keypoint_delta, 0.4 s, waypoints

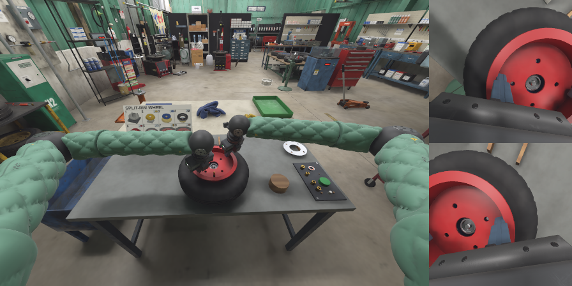R 66 515 536, -17 97 20, 79 1 61, 0. L -74 514 429, -14 97 21, 80 -1 60, 0. Base. Camera 1426, 0 63 77, 100 0 0

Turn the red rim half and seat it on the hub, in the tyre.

R503525502499499500506499505 L498524499498500499498500499
